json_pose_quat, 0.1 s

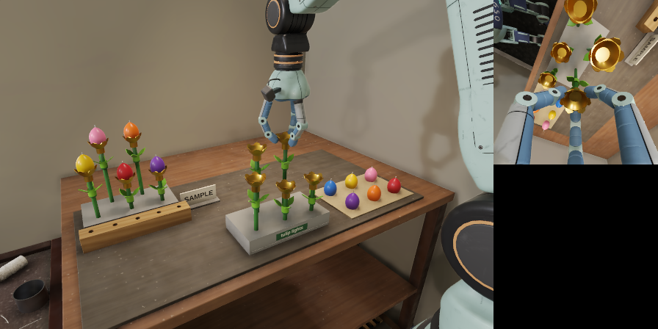R 375 -166 219, 0 0 -100, 92 -38 0, 31, tips 0 -24 146, 20 11 145, -21 12 146. Base. Camera 31 407 452, 57 -71 -41, -79 -62 -2
{"arm": {"position": [0.375, -0.166, 0.219], "rotation": [0.002, 0.832, 0.555, -0.001], "gripper": 0.031, "thumb": [0.000, -0.024, 0.146], "index": [0.020, 0.011, 0.145], "middle": [-0.021, 0.012, 0.146]}, "base": [0.000, 0.000, 0.000]}

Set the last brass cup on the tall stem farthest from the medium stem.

{"arm": {"gripper": 0.034, "thumb": [0.000, -0.026, 0.146], "index": [0.022, 0.012, 0.145], "middle": [-0.022, 0.013, 0.146]}}
